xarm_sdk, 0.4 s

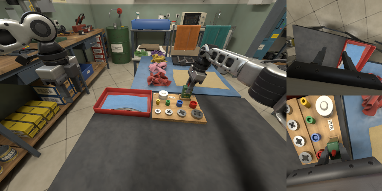R 626 -251 80, 2 19 -98, 99 -11 0, 30. L 437 253 193, 0 -1 -100, 99 -10 0, 50. Base. Head 0 39. Camera 126 0 438, 78 0 -63, 0 -100 0
right.set_servo_cartesian([626.1, -250.8, 80.5, 179.9, -10.9, 83.6])
right.set_gripper_position(231)
left.set_servo_cartesian([437.3, 252.7, 192.6, -179.9, 0.4, 84.1])
left.set_gripper_position(389)
base.move(0.0, 0.0, 0.0)
head.move(0.0, 39.0)

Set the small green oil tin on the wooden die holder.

right.set_servo_cartesian([626.2, -250.9, 75.0, 179.8, -10.9, 83.6])
right.set_gripper_position(208)
left.set_servo_cartesian([437.2, 252.7, 192.7, -179.9, 0.4, 84.1])
head.move(0.1, 39.0)
